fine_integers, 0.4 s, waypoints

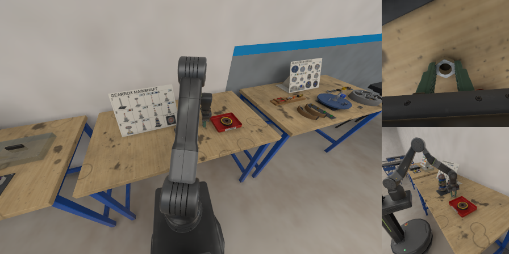R 603 -215 16, 0 -1 -100, 99 -13 0, 29. Camera -87 -13 688, 70 -10 -70, -14 -99 0
60304,-21515,1586,23621,20678,-90,2909

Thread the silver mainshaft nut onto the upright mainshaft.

60319,-21467,5538,23384,20930,-74,37
